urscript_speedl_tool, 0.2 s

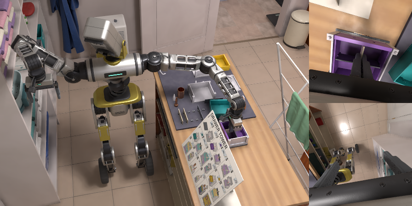R -506 1090 1063, 0 100 0, -98 0 -20, 110. L 419 1475 1184, -2 100 -1, -22 0 98, 2. Base. Camera 1547, -1 73 69, 100 1 0

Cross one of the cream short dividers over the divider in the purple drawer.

speedl(in_tool([0.000, 0.000, 0.000, 0.00, 0.00, 0.00]), a=5) # right
rq_move(0) # right
speedl(in_tool([0.000, -0.001, 0.026, 0.00, 0.00, 0.00]), a=5) # left
rq_move(255) # left
set_base([0.000, 0.000, 0.00])
